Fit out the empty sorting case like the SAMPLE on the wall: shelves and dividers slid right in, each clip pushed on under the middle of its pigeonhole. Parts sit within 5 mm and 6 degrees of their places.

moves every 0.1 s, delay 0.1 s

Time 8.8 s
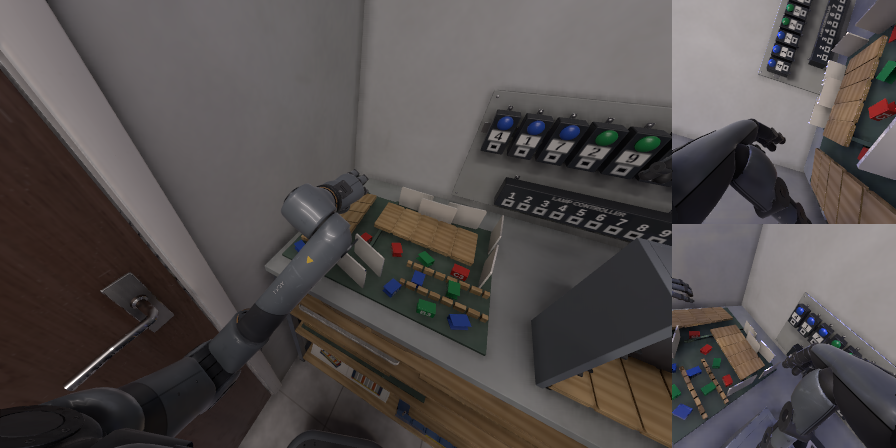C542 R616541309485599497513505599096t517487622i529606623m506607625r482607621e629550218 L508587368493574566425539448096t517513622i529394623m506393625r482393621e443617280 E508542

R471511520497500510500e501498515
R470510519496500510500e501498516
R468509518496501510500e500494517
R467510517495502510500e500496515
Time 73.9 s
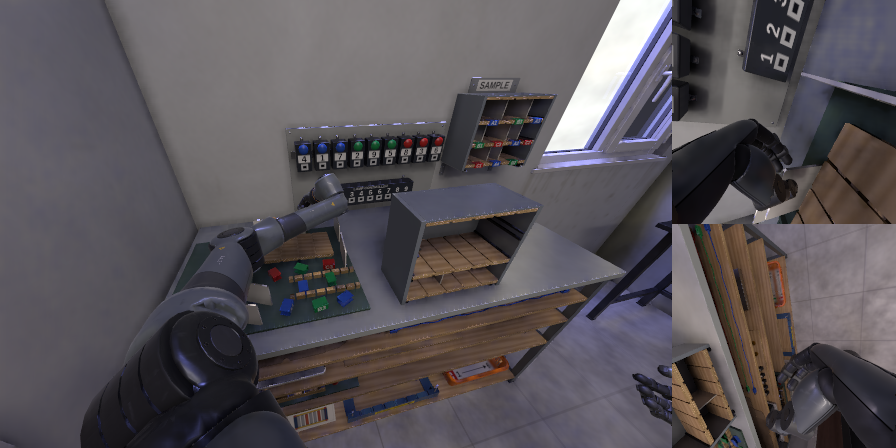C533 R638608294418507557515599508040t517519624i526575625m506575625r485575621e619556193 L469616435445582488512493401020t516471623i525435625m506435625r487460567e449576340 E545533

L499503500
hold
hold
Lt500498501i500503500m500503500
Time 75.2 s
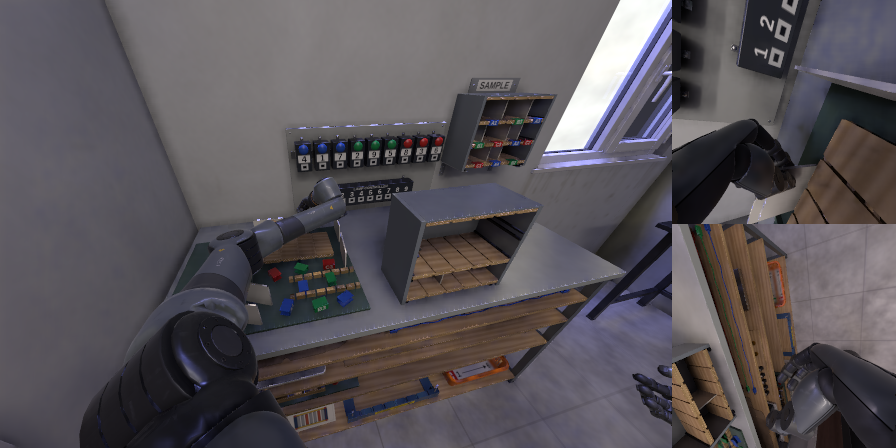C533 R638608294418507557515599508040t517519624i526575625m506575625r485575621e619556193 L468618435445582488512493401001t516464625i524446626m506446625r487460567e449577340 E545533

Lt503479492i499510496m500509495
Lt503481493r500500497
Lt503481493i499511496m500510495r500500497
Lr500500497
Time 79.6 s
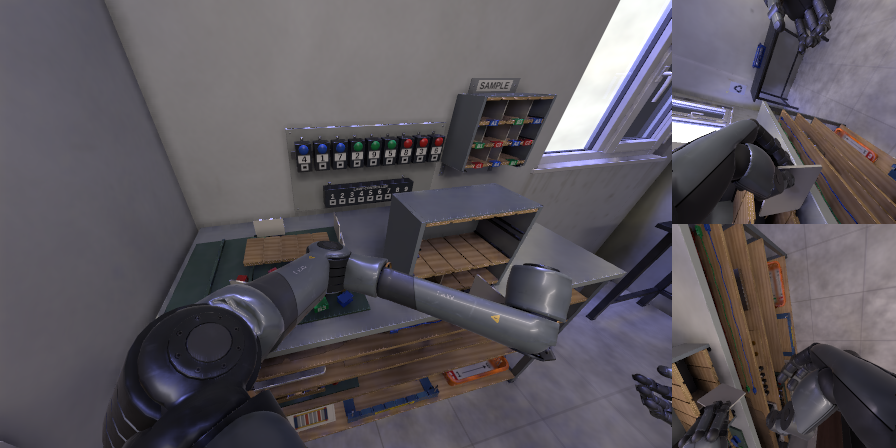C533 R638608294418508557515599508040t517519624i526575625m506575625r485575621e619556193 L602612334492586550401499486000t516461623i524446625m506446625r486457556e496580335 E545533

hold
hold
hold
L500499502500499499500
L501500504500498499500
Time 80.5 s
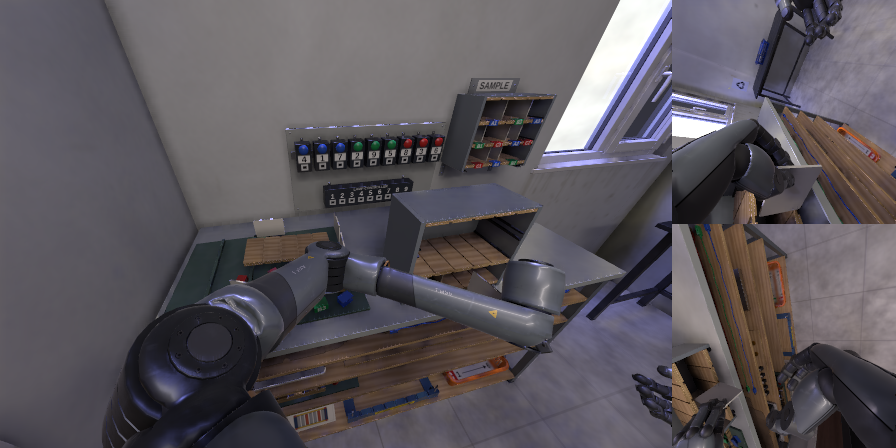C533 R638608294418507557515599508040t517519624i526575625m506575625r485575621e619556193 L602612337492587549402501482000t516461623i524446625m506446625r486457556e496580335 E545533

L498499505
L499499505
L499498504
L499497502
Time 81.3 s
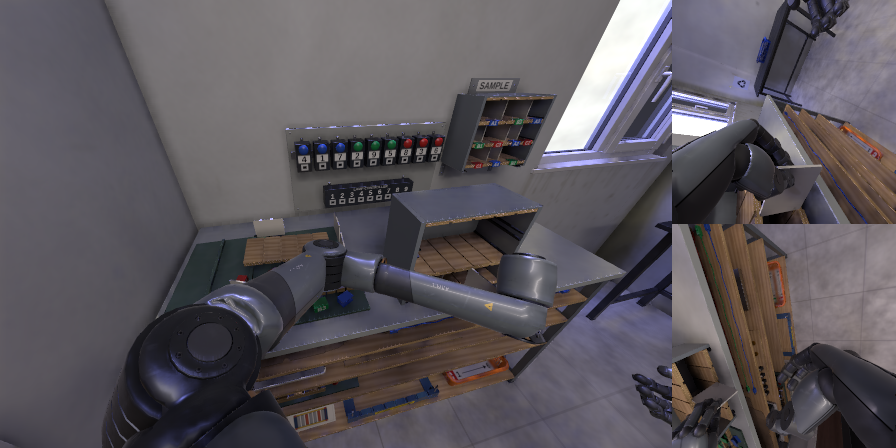C533 R638608294418507557515599508040t517519624i526575625m506575625r485575621e619556193 L601611340492586550402501482000t516461623i524446625m506446625r486457556e494580336 E545533

L500504503504500501500
L499503503503500501500
L499502502502500500500
hold
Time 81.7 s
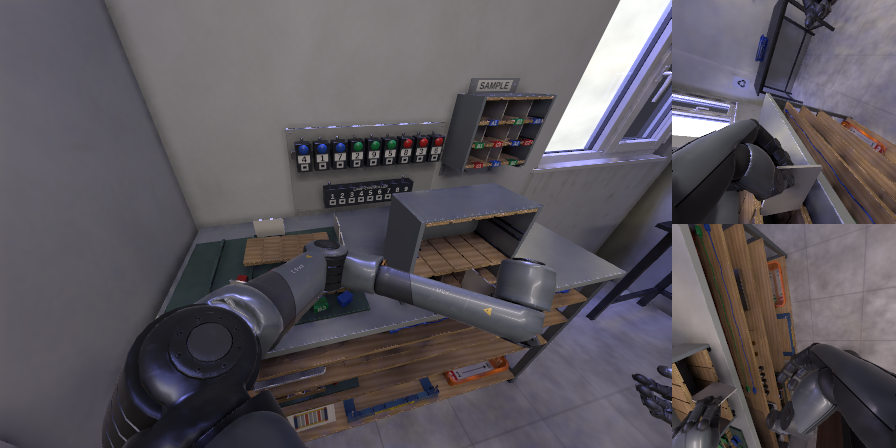C533 R638608294418507557515599508040t517519624i526575625m506575625r485575621e619556193 L601613342490584554402500482000t516461623i524446625m506446625r486457556e495580336 E545533

hold
hold
L499499504
L498500510
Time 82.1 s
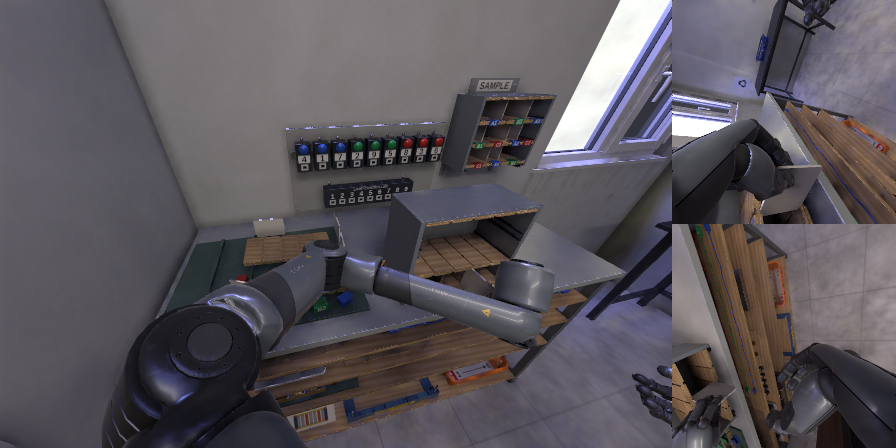C533 R638608294418507557515599508040t517519624i526575625m506575625r485575621e619556193 L601613342491584554402501482000t516461623i524446625m506446625r486457556e494580336 E545533

L496500518
L494500524501500500500
L493501526t504481493
L493501525501500500500
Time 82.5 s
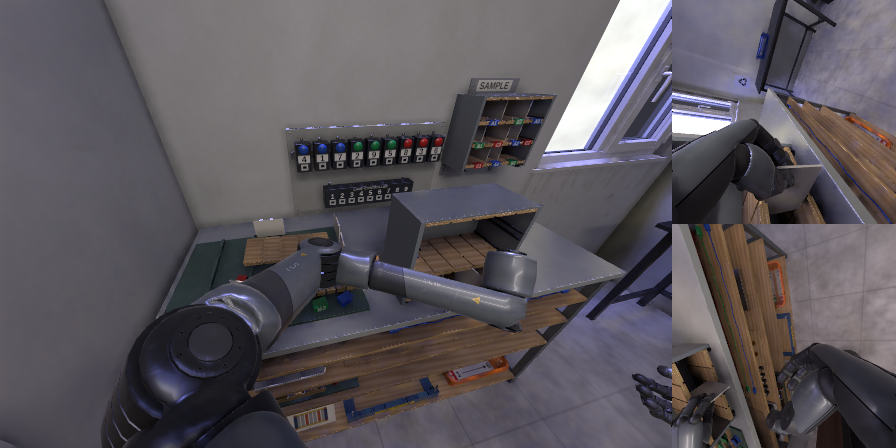C533 R638608294418507557515599508040t517519624i526575625m506575625r485575621e619556193 L599614351491583555402501482000t516461623i524446625m506446625r486457556e491580337 E545533

L495500520
L497499513t503486495i499508497m500506497
L498499506t501495499i500503499m500502499
Lt500501500i500499500m500499500
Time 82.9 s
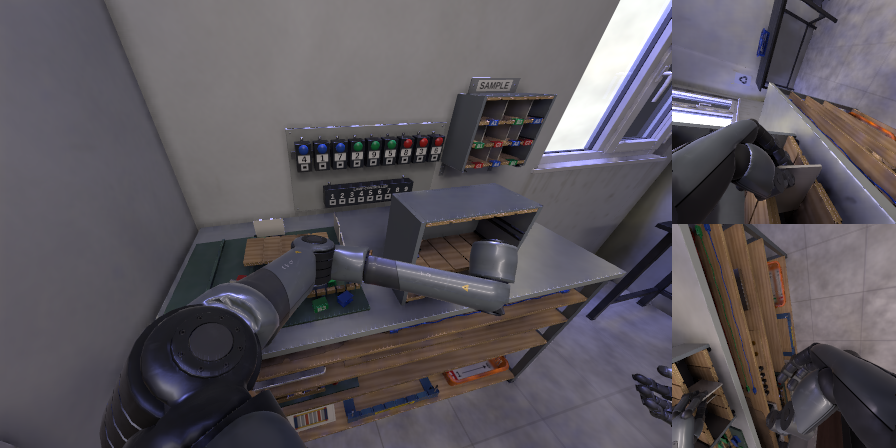C533 R638608294418507557515599508040t517519624i526575625m506575625r485575621e619556193 L597614358491583555402501482000t517462624i524446625m506446625r486457556e488579339 E545533

L500499500t500501500i500499500m500499500
Lt500502500i500498500m500498500
Lt500502500i500498500m500498500
Lt500505500i501494500m500494500r500501502
Lr500501505
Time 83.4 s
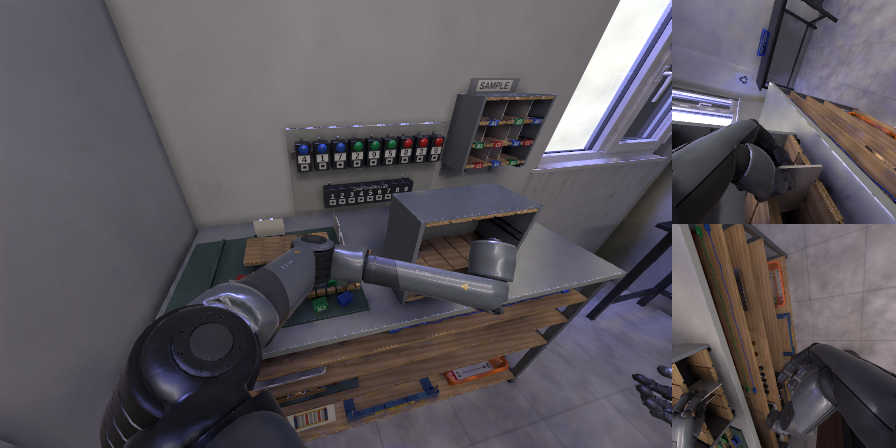C533 R638608294418507557515599508040t517519624i526575625m506575625r485575621e619556193 L597614358491583555402501482004t517464624i524443625m506444625r486457556e488579339 E545533

Lt500503500r500503506
Lr500502506
L500500499r500501505
L501500494r500500504
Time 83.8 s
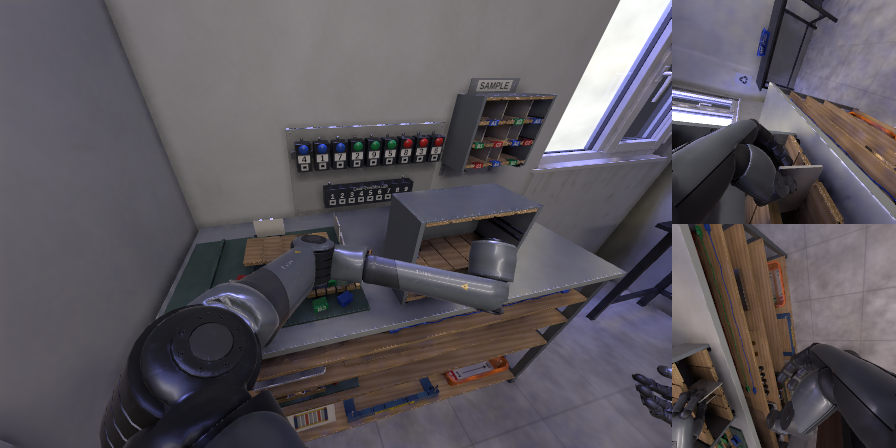C533 R638608294418507557515599508040t517519624i526575625m506575625r485575621e619556193 L597614358491583555402501482013t517468624i525438625m506439625r487460563e488579339 E545533

L502500487501500501500e505497500
L504501478503500502500
L505502474507501504500
L503506480516502509500
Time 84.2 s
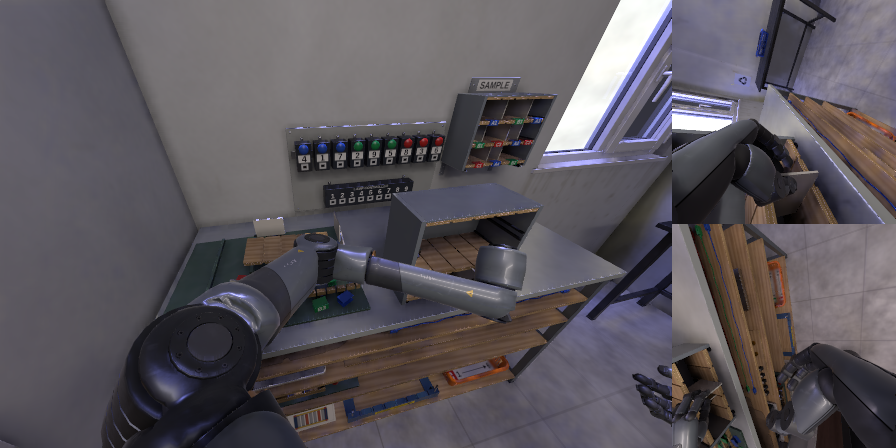C533 R638608294418507557515599508040t517519624i526575625m506575625r485575621e619556193 L598613353490581557402500482014t517468624i525438625m506439625r487460566e491578338 E545533

L498510490525503513500
L496512495529503515500
L496511496529504515500
L495511497529504515500
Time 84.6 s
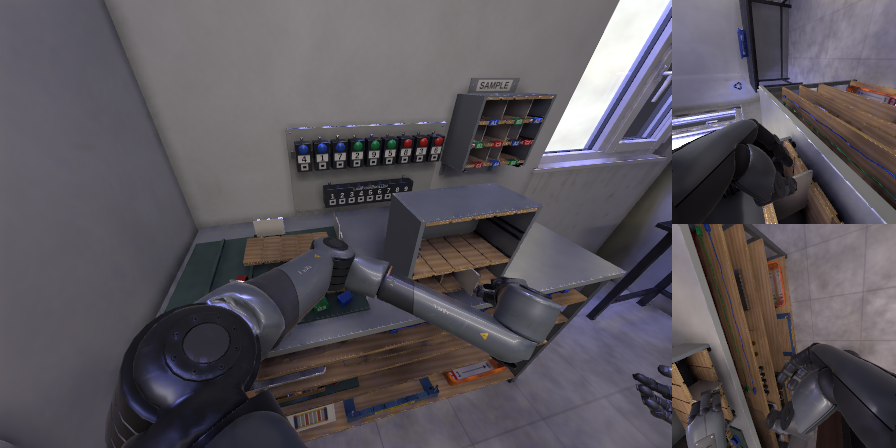C533 R638608294418507557515599508040t517519624i526575625m506575625r485575621e619556193 L597616348480556581402488484014t517468624i525438625m506439625r487460566e499578335 E545533

L494511499528503515500e517498491
L494508510519502510500
L493504523508501505500
L492501530502500502500
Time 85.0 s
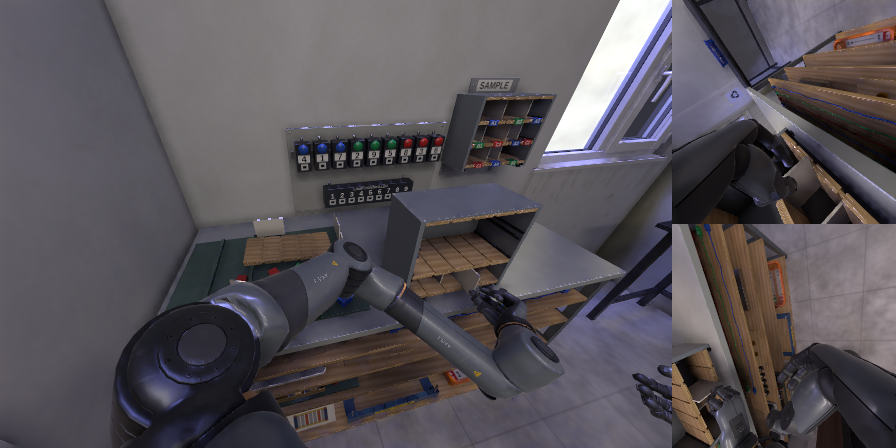C533 R638608294418507557515599508040t517519624i526575625m506575625r485575621e619556194 L595619350477517596405475482014t517468624i525438625m506439625r487460566e504578332 E545533

L492500530
L494500525
L496500520
L497500513
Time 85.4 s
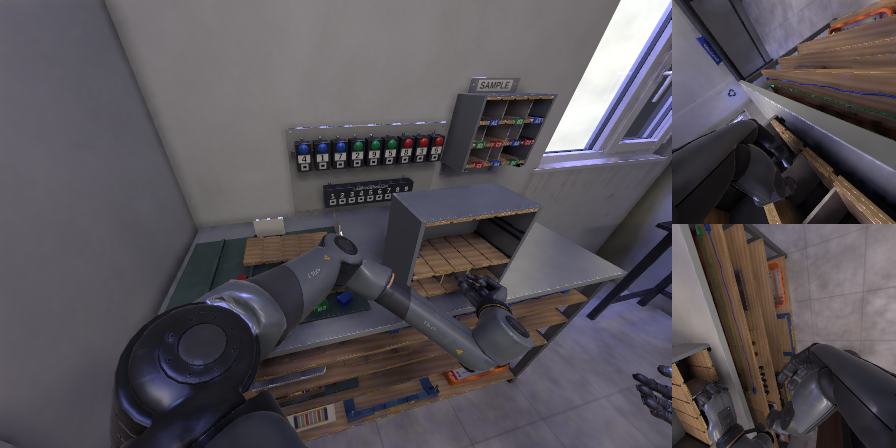C533 R638608294418507557515599508040t517519624i526575625m506575625r485575621e619556193 L592620362477514596405474481014t517468624i525438625m506439625r487460566e500577335 E545533

L498500507
L498500504
hold
hold
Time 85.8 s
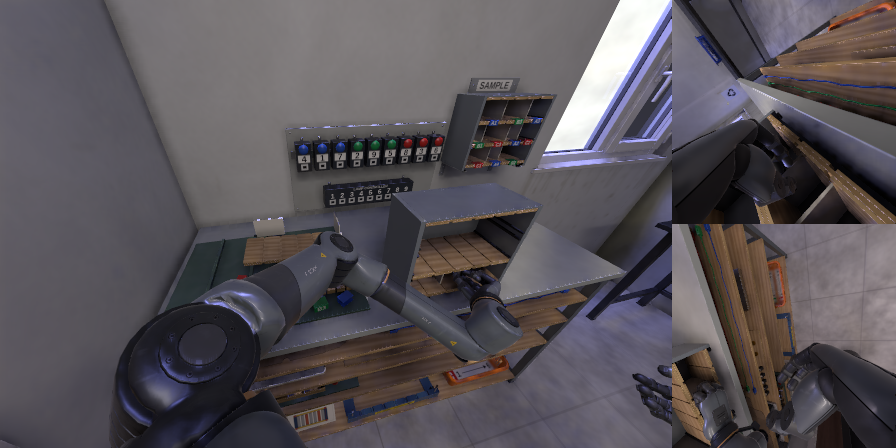C533 R638608294418507557515599508040t517519624i526575625m506575625r485575621e619556194 L591620365477515596405474482013t517468624i525438625m506439624r487460566e498576336 E545533

hold
L501500495m500498501
L503499486e507499497
L504499472500500499500m500499500e509501495
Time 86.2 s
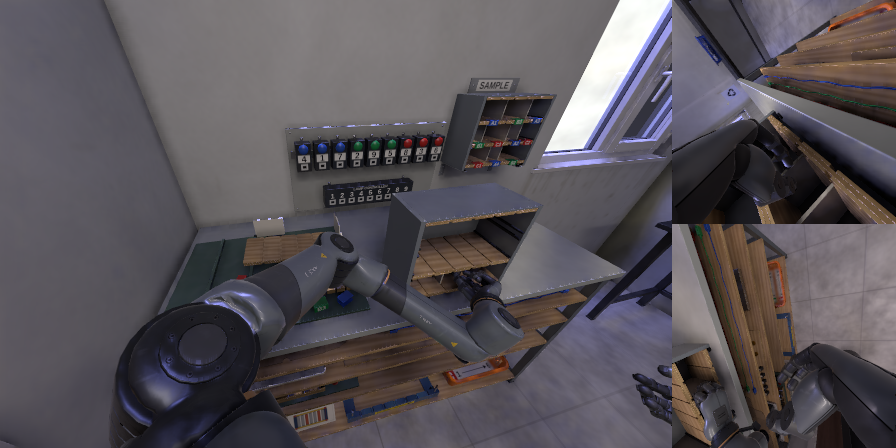C533 R638608294418507557515599508040t517519624i526575625m506575625r485575621e619556193 L592620364477515596405474482014t517468624i525438625m506438625r487460566e498576336 E545533

L501498462499499497500e508504494
L484493460494497490500m500501500
L464487464490495484500
L450485469488493480500
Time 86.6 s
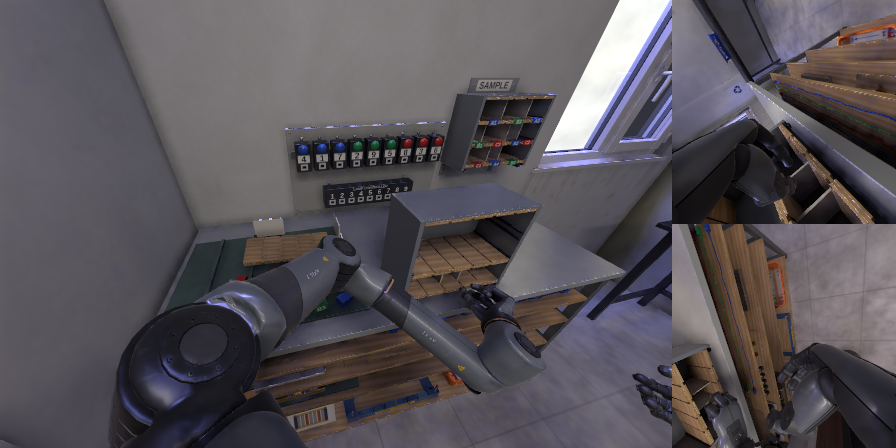C533 R638608294418507557514599508040t517519624i526575625m506575625r485575621e619556194 L587618348477523595403483480014t517468624i525438625m506438625r487460566e499578335 E545533

L445484473487492478500e458509511
L444485479486491478500e454507509
L442488484485489478500e449508506
L440492495485486479500e444506502
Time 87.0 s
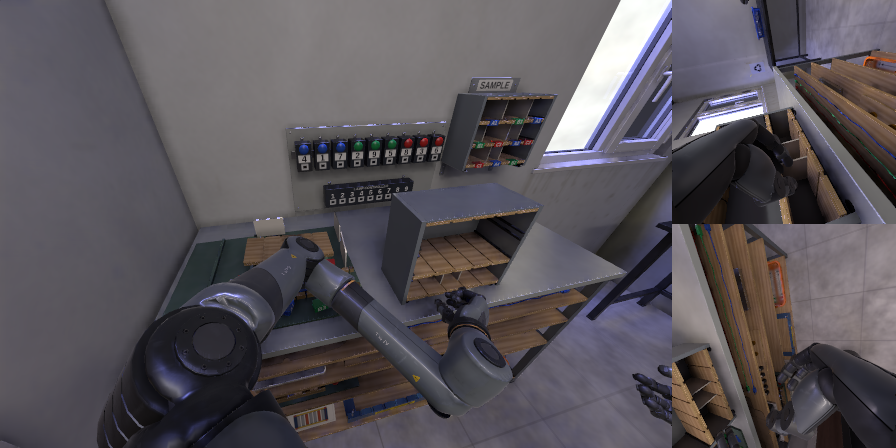C533 R638608294418507557515599508040t517519624i526575625m506575625r485575621e619556194 L561612336479553582406512468014t517468624i525438625m506439625r487460566e475582340 E545533

L438496507484483480500e437500499
L442501521484481482500e434491496
L446505530484480485500e435481493
L449507536486481487500
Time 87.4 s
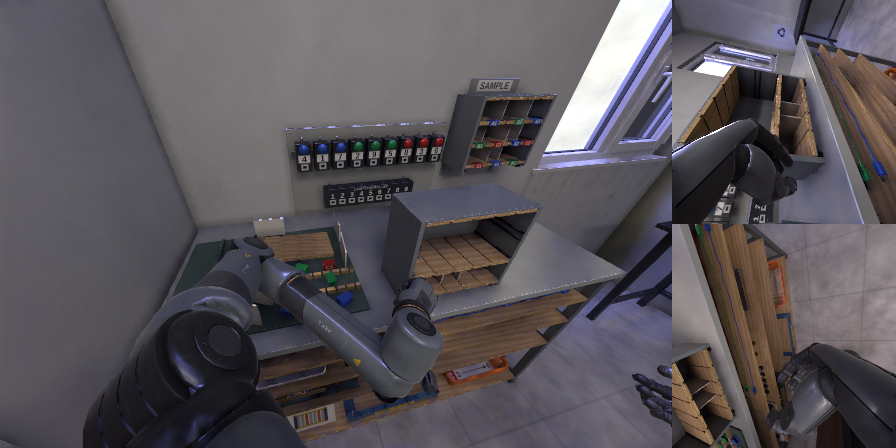C533 R638608294418507557515599508040t517519624i526575625m506575625r485575621e619556193 L539613341478574563421525444014t517468624i525438625m506439625r487460566e454581339 E545533

L451507539488481488500e440472482
L453505541489482489500e448469478
L453505542491482490500e458452480
L453504542492483491500
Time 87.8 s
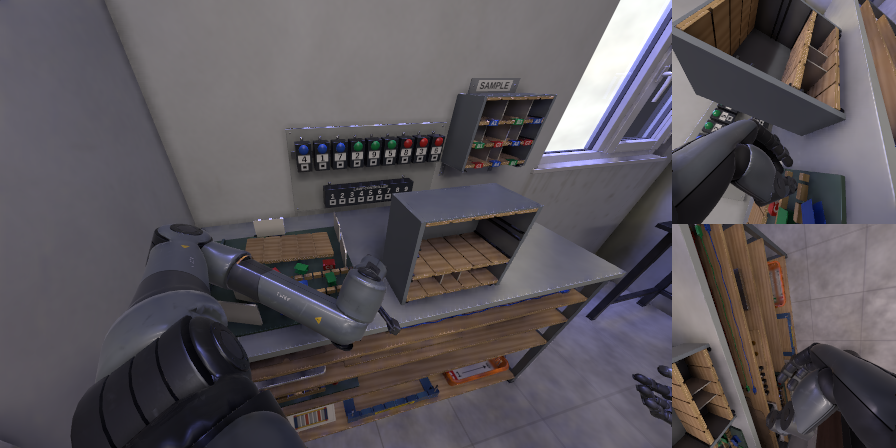C533 R638608294418507557515599508040t517519624i526575625m506575625r485575621e619556193 L517616358478588541445524420014t517468624i525438625m506439625r487460566e427568332 E545533

L454502542492483491500
L454502541493483491500
L453501542494482491500
L453500543494482491500
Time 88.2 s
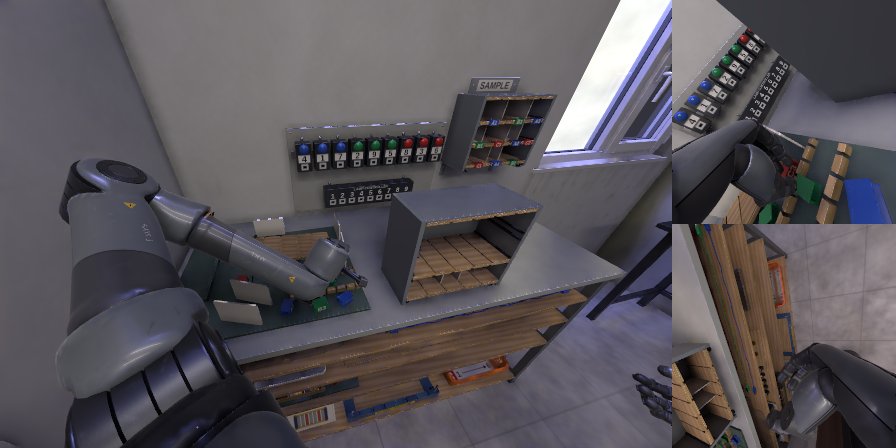C533 R638608294418507557515599508040t517519624i526575625m506575625r485575621e619556193 L497618375482595525472519406014t517468624i525438625m506439625r487460566e420535324 E545533

L453500544494483491500
L453501544494484491500
L453502543494483491500
L454501541495483492500
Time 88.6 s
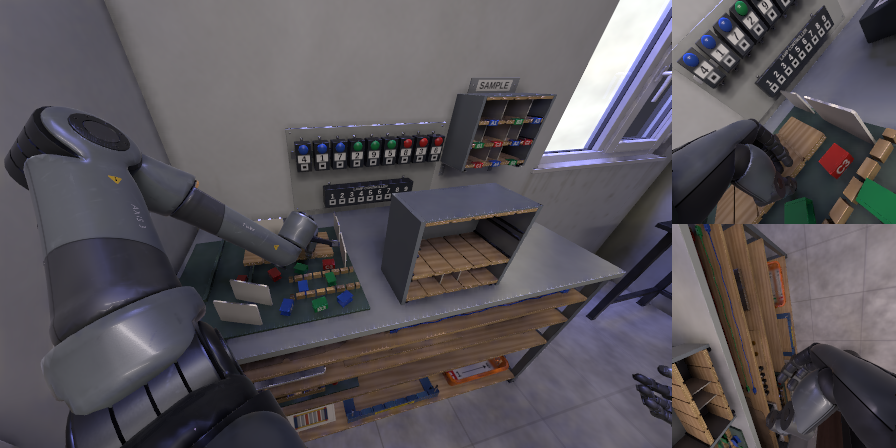C533 R638608294418507557515599508040t517519624i526575625m506575625r485575621e619556193 L476619394491599512499512401014t517468624i525438625m506439625r487460566e424520317 E545533

L457501539496485493500
L466501530497488494500
L478501519498492496500
L489500510499496499500
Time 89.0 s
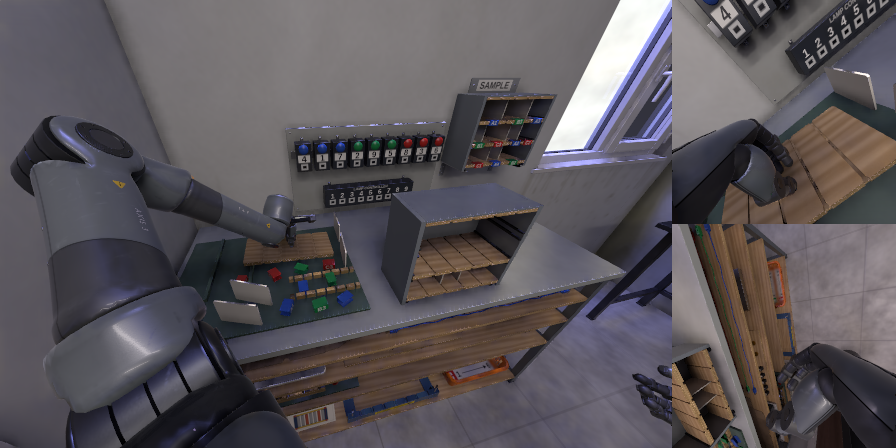C533 R638608294418507557515599508040t517519624i526575625m506575625r485575621e619556193 L460619408500600504521504402014t517468624i525438625m506439625r487460566e423522318 E545533

hold
hold
hold
hold
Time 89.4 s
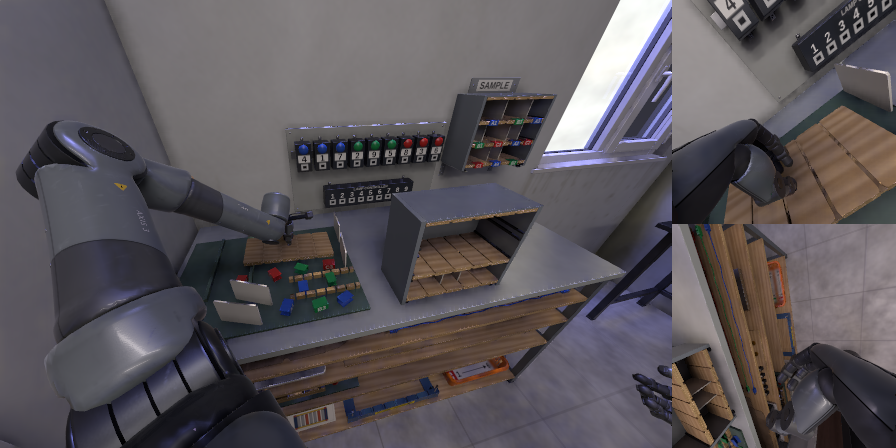C533 R638608294418507557515599508040t517519624i526575625m506575625r485575621e619556193 L458619410500600504523504403014t517468624i525438625m506439625r487460566e422523319 E545533

hold
Lt500507502i501489501m500495501r500500501
Lt499530501i503466498m500477501r500499513
Lt500550494i505446489m500452494r499474542
Lt500558482i506446482m500441484r495438546
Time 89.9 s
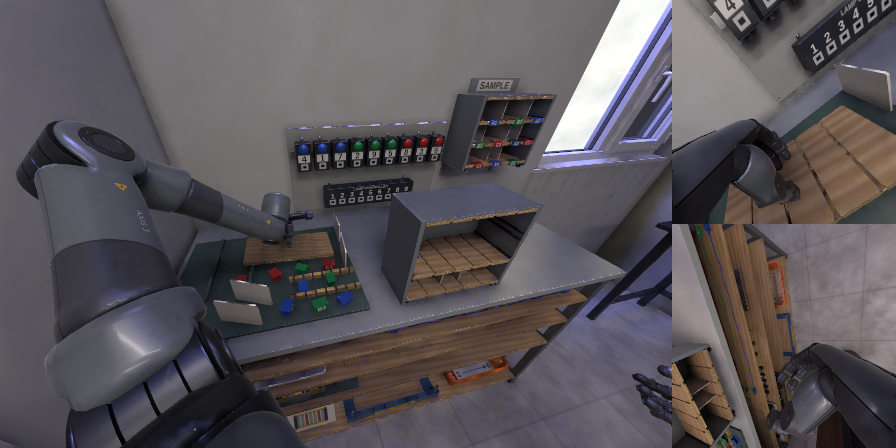C533 R638608294418507557515599508040t517519624i526575625m506575625r485575621e619556193 L458619410500600504523504403047t516485626i527417625m506425626r487460574e422523319 E545533

Lt501541483m500457485r493412521
Lt501523486i502483489
Lt500510491m500490493
Lr499490494
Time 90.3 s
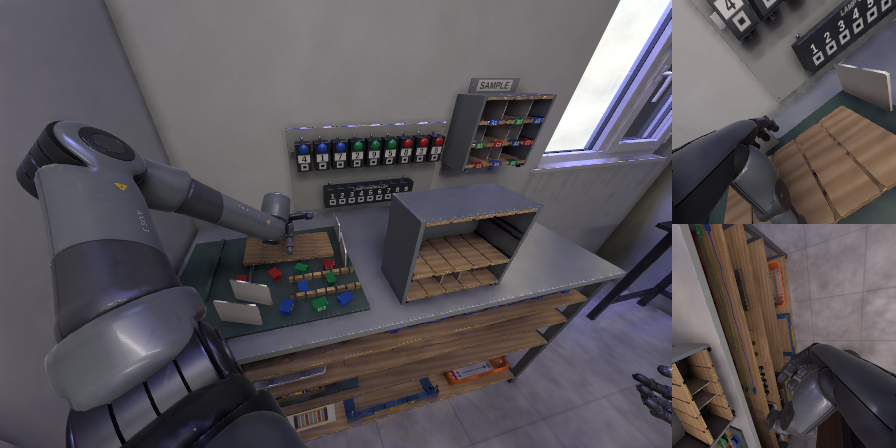C533 R638608294418507557515599508040t517519624i526575625m506575625r485575621e619556193 L458619410500600504523504403096t517535609i532371607m506373611r480373606e423523319 E545533

Li500499499m500496497
Lt500501499
L501500500
L507501502
L515503505499500500500
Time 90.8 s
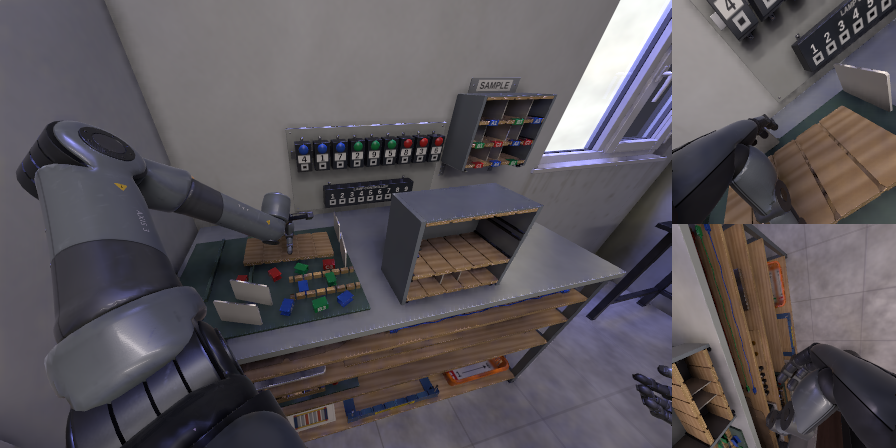C533 R638608294418507557515599508040t517519624i526575625m506575625r485575621e619556193 L459619410500600504523504403096t517537606i532370606m506369608r480370604e422524319 E545533

L526506509498500500500
L534508511498500501500
L537509512498500501500
L536509512
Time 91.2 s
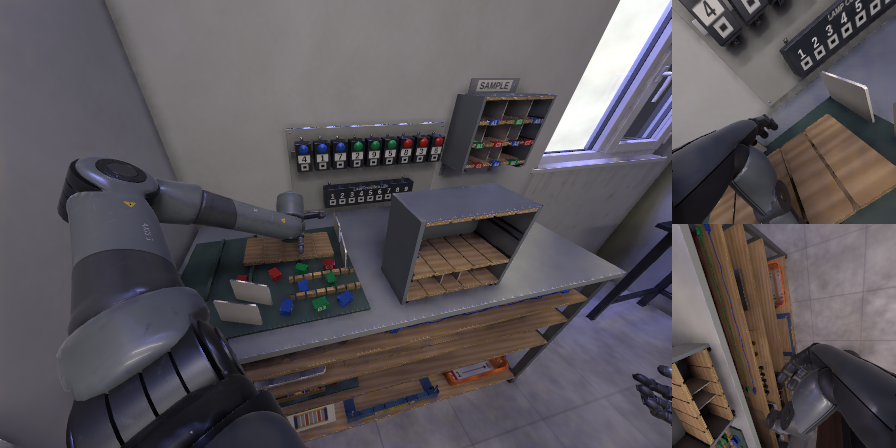C533 R638608294418507557515599508040t517519624i526575625m506575625r485575621e619556193 L469622413499600501523501403096t517537606i532370606m506369608r480370604e420538325 E545533

L531512510499500500500
L523515506499500501500
L513517503
L504516501
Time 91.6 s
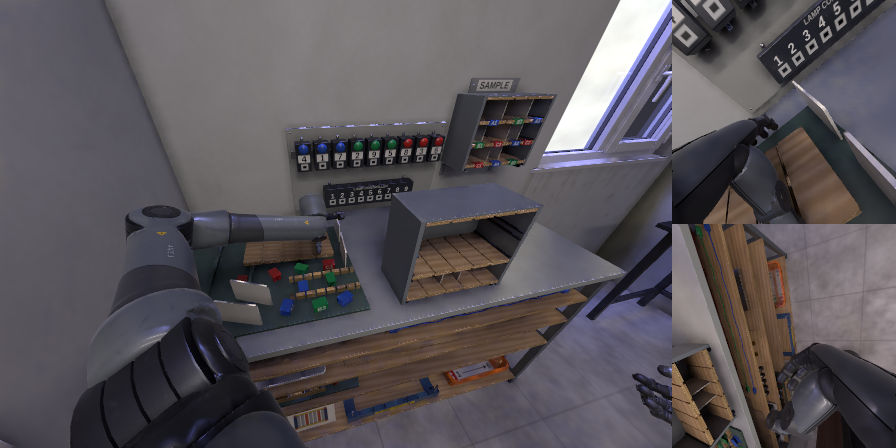C533 R638608294418508557515599508040t517519624i526575625m506575625r485575621e619556193 L483627417498600499523499403096t517537606i532370606m506369608r480370604e424559331 E545533

L500513500
L499508500
L500505499
L500504499
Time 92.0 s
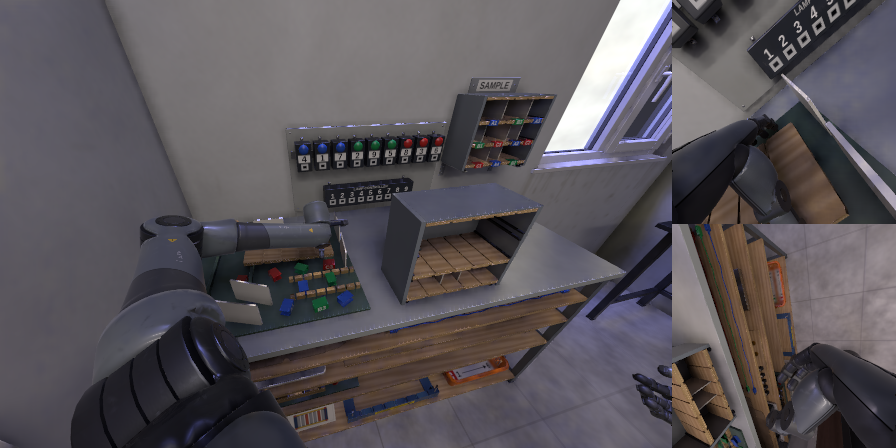C533 R638608294418508557515599508040t517519624i526575625m506575625r485575621e619556193 L484633418498600499523499403096t517537606i532370606m506369608r480370604e426563332 E545533

hold
hold
Lt500497502i500503503m500504503r500503503
Lt500493507i499509508m500509508r501508507
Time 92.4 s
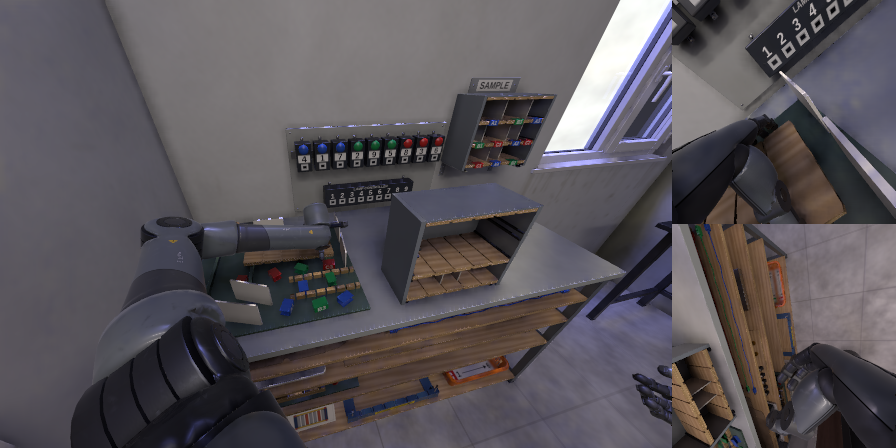C533 R638608294418507557515599508040t517519624i526575625m506575625r485575621e619556193 L484634418498600499523499403096t517537606i532370606m506369608r480370604e426564332 E545533

Lt500490509m500508507
Lt500496504i500500499m500499499r500502501
Lt500498500i501499498r500501501
hold
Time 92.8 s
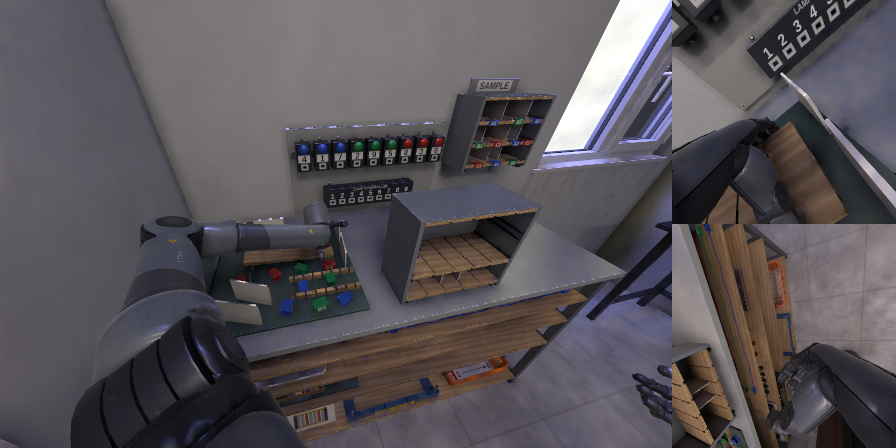C533 R638608294418507557515599508040t517519624i526575625m506575625r485575621e619556194 L484633418498600499523499403096t517534610i531373609m506372611r480374608e426564332 E545533

Lt500495502i500505503m500504502r500501500
Lt500493504i500505504r500502501
hold
L500502500m500502501r500501501
Li500503502
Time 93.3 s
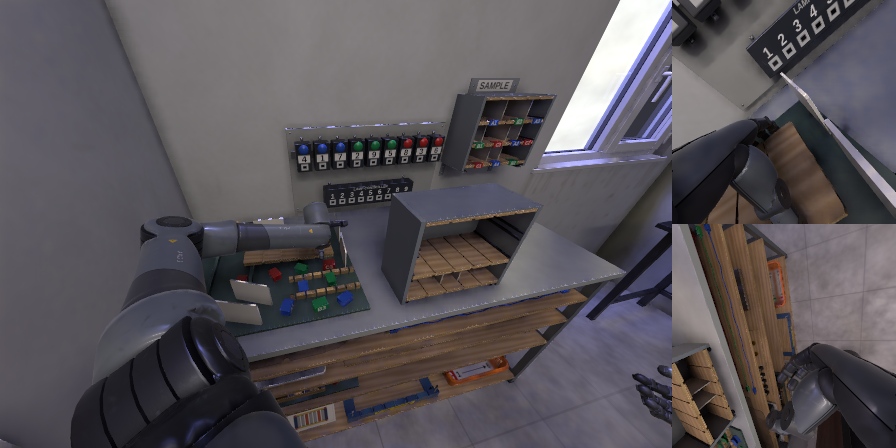C533 R638608294418507557515599508040t517519624i526575625m506575625r485575621e619556194 L484633418498600499523499403096t517533609i531375610m506374612r480374609e426564332 E545533

L499503500r500502501
L495503499m500501501
L490502498
L483503498
L477503497
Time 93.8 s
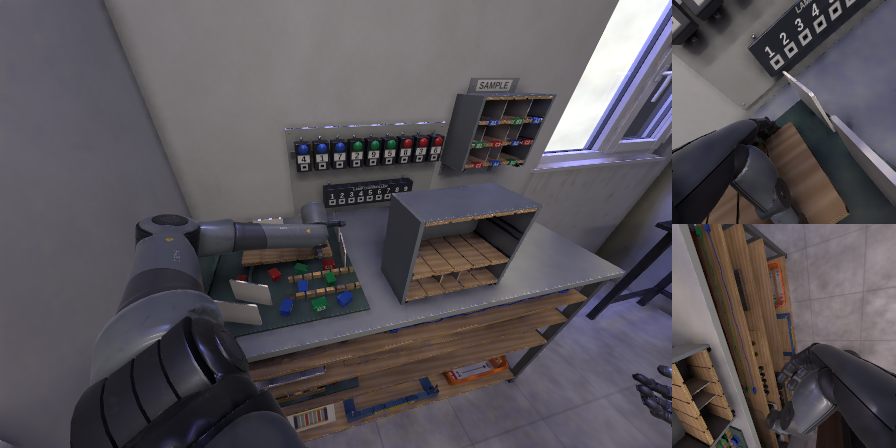C533 R638608294418507557515599508040t517519624i526575625m506575625r485575621e619556194 L481633418499600499522499403096t518533609i531374610m506374612r480375609e424562331 E545533

L474503497500500501500
L474503496t497494504
R499500501 L474503495500500501500
L474503495
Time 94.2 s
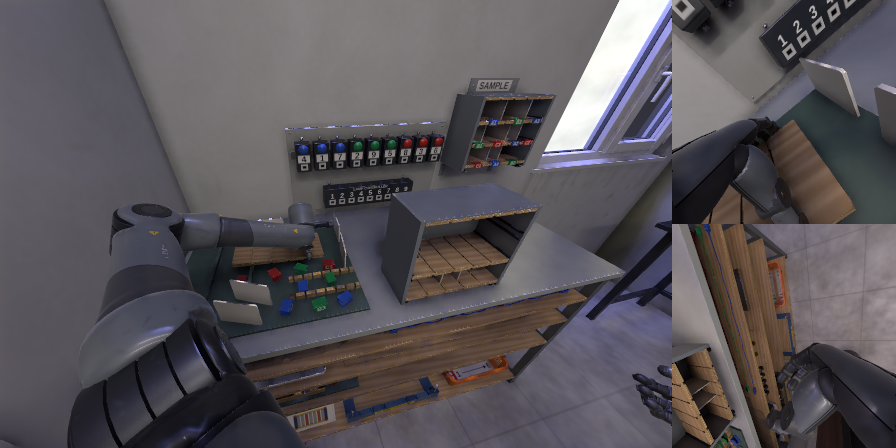C533 R638608294418507557515599508040t517519624i526575625m506575625r485575621e619556194 L471633416498600499523499403096t518533609i531375611m506374612r480375609e420555328 E545533

L474503495500500501500t499495504i500504502m500502501
L472504494500500502500t496494504i500503502
R499499500 L472504494500500502500i500502501
L473503494m500501500
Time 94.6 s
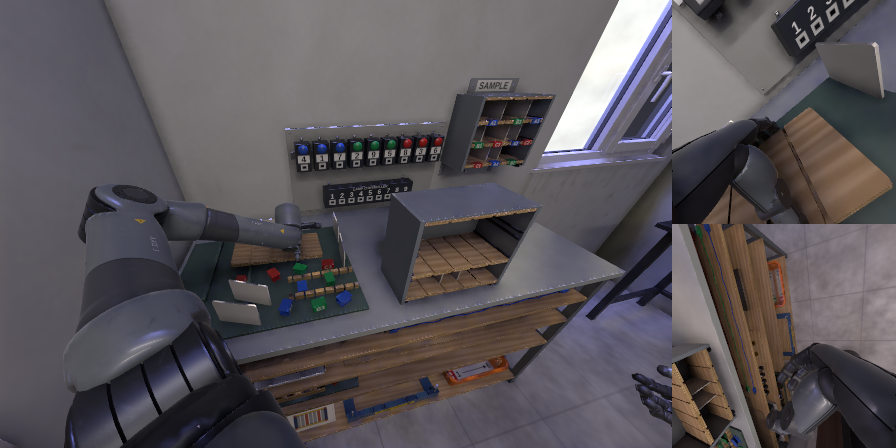C533 R638608294418507557515599508040t517519624i526575625m506575625r485575621e619556194 L461632414497600499523499403096t518533609i531375611m506375613r480376609e418546326 E545533

L473502494500500499500
L473500494501500497500
L473498494502500496500
L473498493502500496500
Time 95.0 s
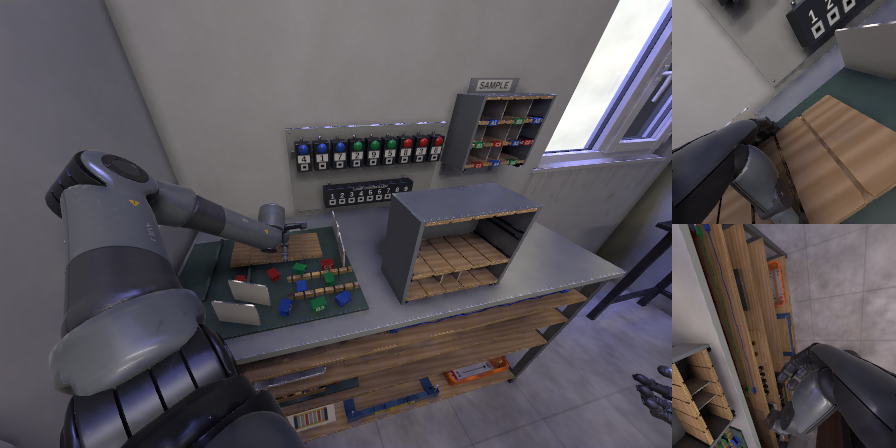C533 R638608294418507557515599508040t517519624i526575625m506575625r485575621e619556193 L451631412500600499523499403096t518532610i531376611m506375613r480376609e420533323 E545533

L474499493501500497500t499495503i500503502m500502501
L476501493
L481502495
L487502496t500498501i500502501
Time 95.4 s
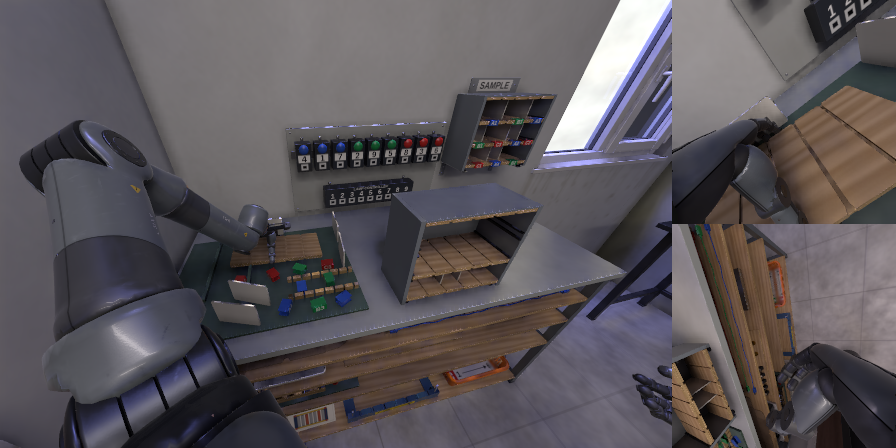C533 R638608294418507557515599508040t517519624i526575625m506575625r485575621e619556193 L441630409503600500523500403096t518531611i531376611m506375613r480375609e424523320 E545533

L492503497500499500500t499499500i500501500m500501500
Lt500501499i500499499m500499499r500499499
L498502499t500502499i500498499m500498499r500498499
Lt500503498i500498498m500497498r500497498
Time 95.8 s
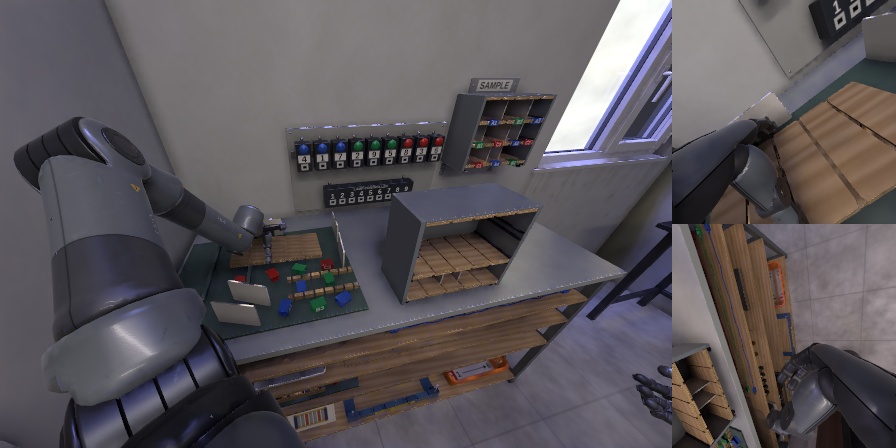C533 R638608294418507557515599508040t517519624i526575625m506575625r485575621e619556193 L439630408504600500523499403096t518532610i531375610m506374612r480375608e424522319 E545533

Lt499503498i500497498m500497497r500497497
Lt499504497i500497497m500496496r500496496
Lt499504497
hold
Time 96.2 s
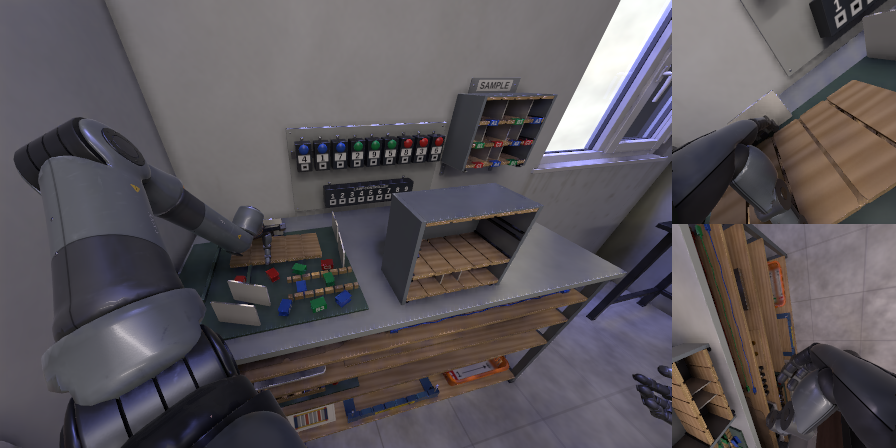C533 R638608294418507557515599508040t517519624i526575625m506575625r485575621e619556193 L439631408503600500524499403096t517535607i532372608m506371609r480371605e424522319 E545533

Lt500501499i500499499
hold
L500498500m500499500
L500495500
L500491500
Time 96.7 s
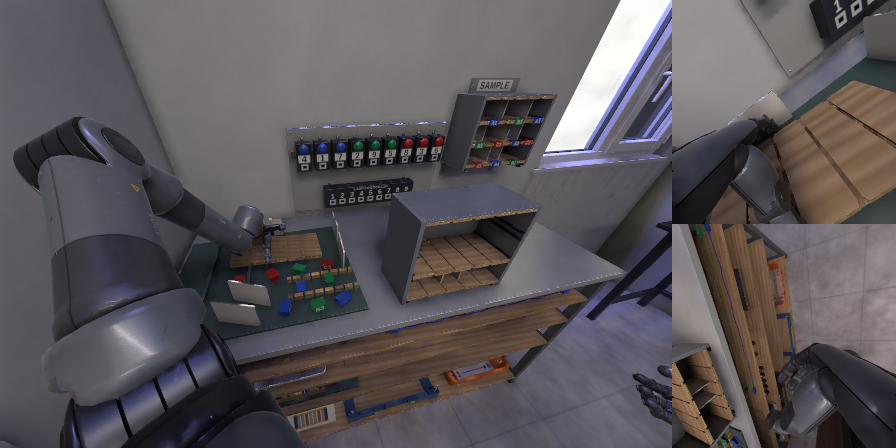C533 R638608294418507557515599508040t517519624i526575625m506575625r485575621e619556193 L439630408503600500524500403096t517537606i532371606m506369608r480370604e424522319 E545533

L501486498
L501479496
L501476495
L501480496
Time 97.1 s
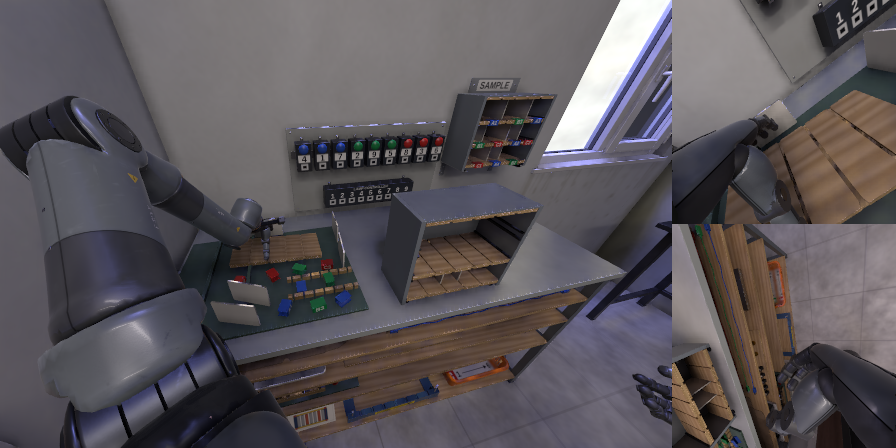C533 R638608294418507557515599508040t517519624i526575625m506575625r485575621e619556193 L439623407504600501524500403096t517537606i532371606m506369608r480370604e427517317 E545533

L500487498
L500495499
L500499500
hold
